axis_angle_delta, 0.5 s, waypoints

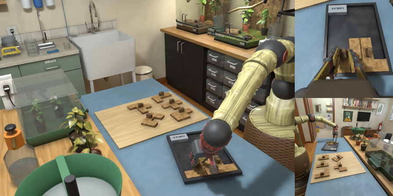R 483 421 836, 14 -56 -82, -97 -25 1, 27. Base. Camera 560 1257 1524, 11 -89 -44, -99 -9 -6

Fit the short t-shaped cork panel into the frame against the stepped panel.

position: 1.2 -0.7 4.6; rotation: 0.82 0.24 0.52 3.0; gripper: 4.0
base: 0.0 0.0 0.0
